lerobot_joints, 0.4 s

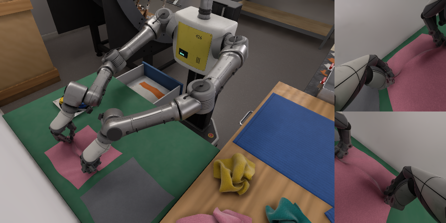R joints 64 20 -45 59 32 -68 42, 863 -104 836, 2 0 -100, 100 3 2, 0, tips 16 34 133, 25 49 134, 6 49 135, -11 46 60. L joints 83 30 -80 44 -108 49 -143, 851 89 836, 1 0 -100, -100 4 -1, 0, tips 19 -54 132, 25 -72 135, 7 -69 134, -10 -44 65. Torso joints 629. Base. Camera 992 555 1593, -55 -44 -71, -67 74 6
{"right_j1.pos": 64.3, "right_j2.pos": 19.8, "right_j3.pos": -44.6, "right_j4.pos": 59.4, "right_j5.pos": 32.0, "right_j6.pos": -68.2, "right_j7.pos": 42.3, "right_grip.pos": 0, "right_thumb_x.pos": 15.9, "right_thumb_y.pos": 34.4, "right_thumb_z.pos": 133.5, "right_index_x.pos": 25.5, "right_index_y.pos": 48.9, "right_index_z.pos": 133.9, "right_middle_x.pos": 6.1, "right_middle_y.pos": 49.0, "right_middle_z.pos": 134.5, "right_ring_x.pos": -10.7, "right_ring_y.pos": 46.2, "right_ring_z.pos": 60.0, "left_j1.pos": 83.0, "left_j2.pos": 29.9, "left_j3.pos": -80.4, "left_j4.pos": 44.3, "left_j5.pos": -107.9, "left_j6.pos": 49.5, "left_j7.pos": -142.6, "left_grip.pos": 0, "left_thumb_x.pos": 19.4, "left_thumb_y.pos": -54.5, "left_thumb_z.pos": 132.1, "left_index_x.pos": 25.4, "left_index_y.pos": -71.5, "left_index_z.pos": 134.7, "left_middle_x.pos": 6.9, "left_middle_y.pos": -68.6, "left_middle_z.pos": 134.4, "left_ring_x.pos": -10.4, "left_ring_y.pos": -43.9, "left_ring_z.pos": 64.5, "t1.pos": 628.5, "forward.pos": 0.0, "left.pos": 0.0, "turn_left.pos": 0.0}

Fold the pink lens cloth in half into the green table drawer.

{"right_j1.pos": 64.3, "right_j2.pos": 19.7, "right_j3.pos": -44.6, "right_j4.pos": 59.3, "right_j5.pos": 31.9, "right_j6.pos": -68.1, "right_j7.pos": 42.3, "right_grip.pos": 0, "right_thumb_x.pos": 15.9, "right_thumb_y.pos": 41.0, "right_thumb_z.pos": 131.7, "right_index_x.pos": 24.7, "right_index_y.pos": 46.8, "right_index_z.pos": 133.2, "right_middle_x.pos": 6.6, "right_middle_y.pos": 47.2, "right_middle_z.pos": 133.5, "right_ring_x.pos": -10.7, "right_ring_y.pos": 46.3, "right_ring_z.pos": 59.9, "left_j1.pos": 82.8, "left_j2.pos": 29.8, "left_j3.pos": -80.4, "left_j4.pos": 44.0, "left_j5.pos": -108.1, "left_j6.pos": 48.9, "left_j7.pos": -142.6, "left_grip.pos": 0, "left_thumb_x.pos": 19.5, "left_thumb_y.pos": -61.1, "left_thumb_z.pos": 129.2, "left_index_x.pos": 24.4, "left_index_y.pos": -67.7, "left_index_z.pos": 133.8, "left_middle_x.pos": 6.8, "left_middle_y.pos": -65.0, "left_middle_z.pos": 133.5, "left_ring_x.pos": -11.5, "left_ring_y.pos": -45.9, "left_ring_z.pos": 60.1, "t1.pos": 628.4, "forward.pos": 0.0, "left.pos": 0.0, "turn_left.pos": 0.0}
